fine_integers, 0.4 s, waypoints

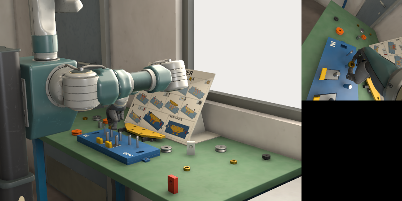R 468 225 59, -4 1 -100, 41 91 -1, 10, tips 18 29 106, 18 64 108, 6 44 66, -10 42 59, -22 41 53. Base. Camera -621 -1182 602, 66 71 -23, 73 -68 -2
46768,22521,5881,-6529,-30360,28,974,1753,2890,10620,1764,6359,10773,605,4369,6618,-1026,4154,5886,-2160,4107,5328,0,0,0

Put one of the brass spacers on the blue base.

46713,22597,2651,-6526,-30362,26,662,1717,3062,10511,1817,5971,10597,603,4369,6660,-1048,4178,5864,-2105,4054,5355,0,0,0
